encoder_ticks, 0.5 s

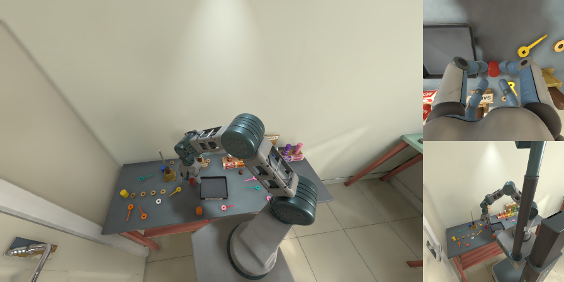R joints 63 -109 42 94 0 44 14, 432 157 58, 0 0 -100, 85 53 0, 40, tips 0 -30 157, 30 0 157, 0 29 157, -30 0 157. Torso joints 576. Base. Camera 17 145 788, 66 -16 -73, -23 -97 0
2767,807,2521,3123,2051,2547,2206,40,0,-30,157,30,0,157,0,29,157,-30,0,157,576,0,0,2048

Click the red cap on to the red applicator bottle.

2760,813,2563,3128,2051,2500,2207,29,0,-24,157,24,0,157,0,22,157,-23,0,157,576,0,0,2048
